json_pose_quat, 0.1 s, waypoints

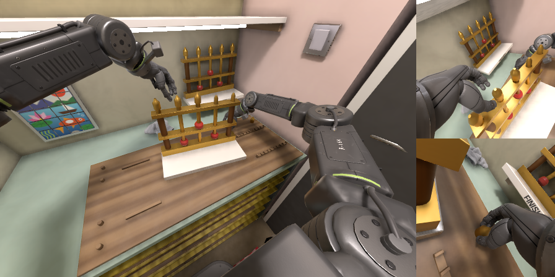R 617 -427 29, 0 0 -100, 87 50 0, 19, tips 13 23 105, 20 56 105, 6 55 105, -8 34 55, -18 33 50. L 570 -134 292, -15 -29 -95, -87 50 -2, 32, tips 13 -17 104, 19 -61 106, 5 -62 105, -8 -34 52, -18 -34 48. Base. Camera 129 -41 489, 66 -34 -67, -46 -89 0
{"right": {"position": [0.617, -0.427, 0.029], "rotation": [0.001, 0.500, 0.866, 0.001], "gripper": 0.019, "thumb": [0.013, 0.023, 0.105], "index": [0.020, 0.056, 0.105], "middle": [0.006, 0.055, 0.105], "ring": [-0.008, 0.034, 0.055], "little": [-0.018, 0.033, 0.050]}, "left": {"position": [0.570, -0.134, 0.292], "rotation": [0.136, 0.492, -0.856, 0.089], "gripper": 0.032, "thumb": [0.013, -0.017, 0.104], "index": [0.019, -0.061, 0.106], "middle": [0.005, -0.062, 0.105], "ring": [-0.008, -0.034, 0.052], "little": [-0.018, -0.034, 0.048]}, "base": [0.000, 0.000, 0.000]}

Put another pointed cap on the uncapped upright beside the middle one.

{"right": {"position": [0.617, -0.428, 0.030], "gripper": 0.004, "thumb": [0.013, 0.030, 0.103], "index": [0.019, 0.054, 0.104], "middle": [0.006, 0.053, 0.104], "ring": [-0.009, 0.034, 0.055], "little": [-0.018, 0.033, 0.049]}, "left": {"position": [0.571, -0.132, 0.296], "thumb": [0.013, -0.018, 0.104], "ring": [-0.008, -0.034, 0.054]}}
